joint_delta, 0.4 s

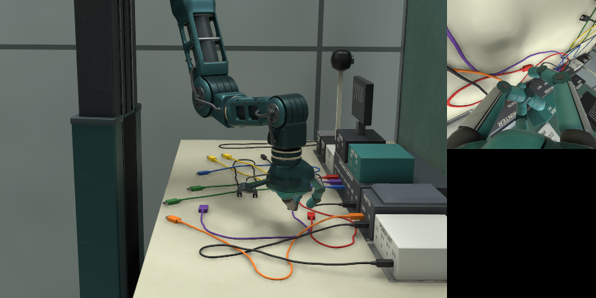R joints 50 18 81 1 -99 -123, 370 -213 48, 19 63 -75, 21 72 66, 32, tips 0 29 107, 19 11 152, -19 11 152. Torso joints 791. Base. Camera 393 -1528 480, -14 96 -23, 99 14 1

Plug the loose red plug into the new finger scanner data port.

R408525457490520398500t500500500i500500500m500500499 B500500500
